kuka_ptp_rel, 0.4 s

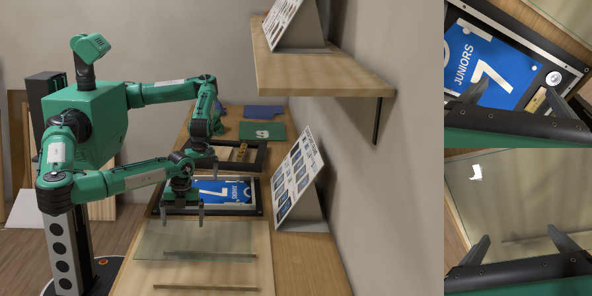R joints 79 65 -82 111 85 -90 -53, 529 -358 92, 0 0 -100, 99 14 0, 110. L joints 98 12 -102 98 97 -79 22, 517 -47 109, -1 0 -100, -89 -45 1, 110. Torso joints 598. Base. Camera 884 -1543 831, -17 92 -36, 98 18 -1

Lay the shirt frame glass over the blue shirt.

R: PTP_REL {A1 -0.03, A2 1.78, A3 0.93, A4 -10.01, A5 0.47, A6 0.39, A7 -11.35}
L: PTP_REL {A1 -2.81, A2 -12.90, A3 0.37, A4 -15.31, A5 0.05, A6 -0.60, A7 -15.06}
